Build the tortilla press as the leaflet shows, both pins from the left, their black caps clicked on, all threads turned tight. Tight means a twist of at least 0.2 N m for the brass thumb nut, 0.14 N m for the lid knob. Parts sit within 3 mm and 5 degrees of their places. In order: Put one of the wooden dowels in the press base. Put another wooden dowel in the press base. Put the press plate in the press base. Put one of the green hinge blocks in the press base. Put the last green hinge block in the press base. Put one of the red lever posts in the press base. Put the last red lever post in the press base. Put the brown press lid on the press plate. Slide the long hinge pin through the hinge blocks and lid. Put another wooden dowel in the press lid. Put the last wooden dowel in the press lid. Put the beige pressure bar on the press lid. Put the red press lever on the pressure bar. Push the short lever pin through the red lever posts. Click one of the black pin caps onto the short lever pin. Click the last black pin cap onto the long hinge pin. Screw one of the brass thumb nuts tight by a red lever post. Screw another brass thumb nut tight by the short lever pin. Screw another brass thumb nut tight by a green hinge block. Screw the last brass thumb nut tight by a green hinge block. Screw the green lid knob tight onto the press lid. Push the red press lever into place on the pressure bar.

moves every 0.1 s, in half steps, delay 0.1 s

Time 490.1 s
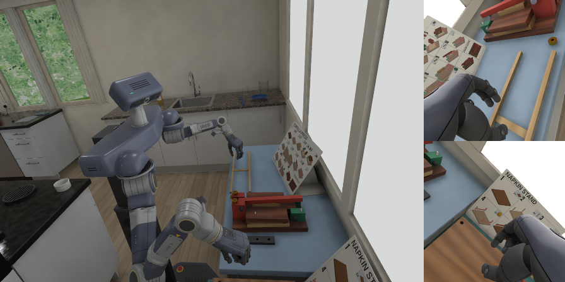C526 R500663373500600500600500505018t515524625i516569625m507544574r490540566l478539559e427672369 L511693582500600499428501569038t515480624i524427626m506427625r490460566l478461559e420649590

L504516603500446500500e493502496
L504518603501444501500e499500499
L505520602503444500500e503498503
L505518602501446499500e510498504
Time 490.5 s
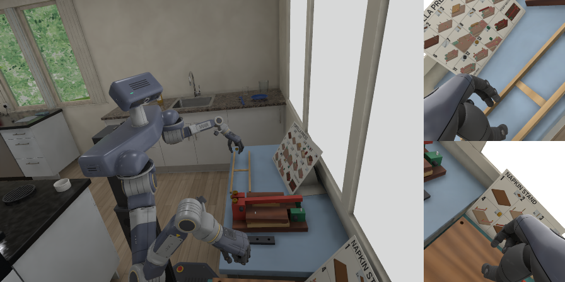C526 R500663373500600500600500505018t515524625i516569625m507544574r490540566l478539559e427672369 L513697605500600499406500533038t515480624i524427626m506427625r490460566l478461559e419650589

L505518602501446499500e517498505
L505518602503446500500e523494508
L505518602503446500500e529490511
L507516603501444499500e538488512
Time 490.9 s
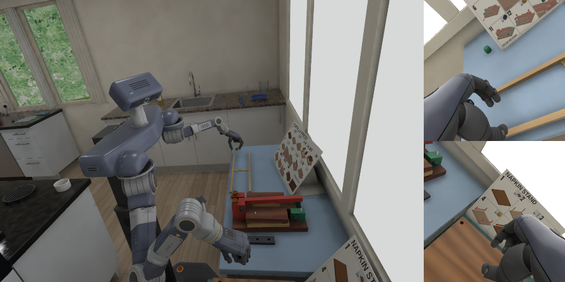C526 R500663373500600500600500505018t515524625i516569625m507544574r490540566l478539559e427672369 L514702628500600499400500493038t515480624i524427626m506427625r490460566l478461559e422649590

L507518600500444500500e547486512
L506518592503450500500e553488511
L506520578503458500500e551490507
L504528548501474499500e542498502
